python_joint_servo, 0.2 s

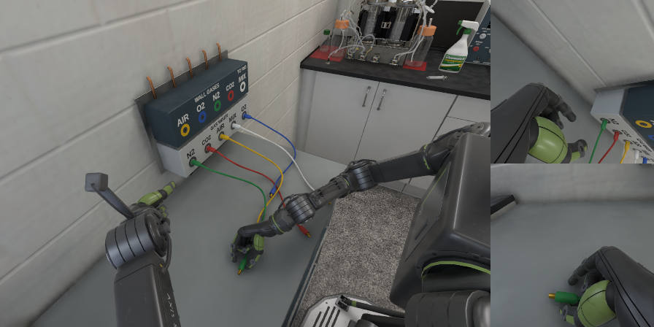R joints 41 10 -70 100 17 -52 90, 428 181 15, -9 71 -70, 99 13 0, 15, tips 13 26 124, 15 69 126, 6 44 74, -10 40 66, -21 39 59. L joints 119 68 -116 99 -70 36 -79, 576 252 284, 32 -91 -26, -68 -42 60, 17, tips 15 -24 124, 15 -69 125, 7 -43 74, -10 -40 66, -21 -39 59. Torso joints 417. Base. Camera 191 441 694, 47 -59 -66, -80 -59 -4
right.servo_j([0.719, 0.180, -1.224, 1.738, 0.303, -0.905, 1.569])
right.gripper.move(0.015)
right.move_thumb(0.013, 0.026, 0.124)
right.move_index(0.015, 0.069, 0.126)
right.move_middle(0.006, 0.044, 0.074)
right.move_ring(-0.010, 0.040, 0.066)
right.move_little(-0.021, 0.039, 0.059)
left.servo_j([2.081, 1.185, -2.018, 1.726, -1.215, 0.621, -1.374])
left.gripper.move(0.017)
left.move_thumb(0.015, -0.024, 0.124)
left.move_index(0.015, -0.069, 0.125)
left.move_middle(0.007, -0.043, 0.074)
left.move_ring(-0.010, -0.040, 0.066)
left.move_little(-0.021, -0.039, 0.059)
torso.move(0.417)
base.move(0.000, 0.000, 0.000)

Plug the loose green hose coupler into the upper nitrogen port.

right.servo_j([0.721, 0.179, -1.223, 1.741, 0.304, -0.909, 1.569])
right.gripper.move(0.017)
right.move_thumb(0.015, 0.024, 0.125)
right.move_ring(-0.010, 0.040, 0.065)
right.move_little(-0.021, 0.039, 0.060)
left.move_ring(-0.010, -0.041, 0.065)
